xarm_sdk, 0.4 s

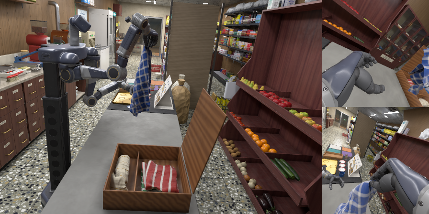R 519 -93 647, -2 51 -86, 49 76 43, 0, tips 15 37 125, 21 50 125, 4 47 126, -12 47 122, -27 51 109. L 443 191 236, 24 -93 -26, -97 -25 0, 70, tips 14 -4 124, 21 -89 126, 4 -89 126, -12 -90 122, -28 -91 108. Base. Camera 590 -1517 745, 3 94 -33, 100 0 8
right.set_servo_cartesian([519.3, -92.6, 646.8, 153.3, -15.2, 155.0])
right.set_gripper_position(0)
right.move_thumb(15.3, 36.8, 124.8)
right.move_index(20.6, 49.5, 125.4)
right.move_middle(4.2, 47.0, 125.8)
right.move_ring(-12.1, 47.2, 121.8)
right.move_little(-27.1, 51.5, 108.5)
left.set_servo_cartesian([443.0, 191.3, 235.6, -179.8, -74.9, -75.7])
left.set_gripper_position(622)
left.move_thumb(14.5, -3.8, 124.1)
left.move_index(21.4, -88.9, 125.7)
left.move_middle(3.6, -89.0, 125.5)
left.move_ring(-12.4, -89.7, 121.9)
left.move_little(-27.6, -91.3, 108.4)
base.move(0.0, 0.0, 0.0)

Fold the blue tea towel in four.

right.set_servo_cartesian([517.9, -95.0, 647.5, 152.7, -7.9, 162.6])
right.move_thumb(17.1, 58.6, 116.2)
right.move_index(19.6, 37.2, 120.6)
right.move_middle(4.7, 41.5, 122.6)
right.move_ring(-12.1, 47.6, 121.8)
right.move_little(-27.0, 51.5, 108.5)
left.set_servo_cartesian([443.2, 191.2, 235.8, -179.8, -74.9, -75.8])
left.move_thumb(14.6, -3.8, 124.1)
left.move_index(21.4, -89.1, 125.7)
left.move_middle(3.7, -89.2, 125.5)
left.move_ring(-12.4, -89.9, 121.9)
left.move_little(-27.7, -91.3, 108.4)
base.move(0.0, -0.1, 0.0)
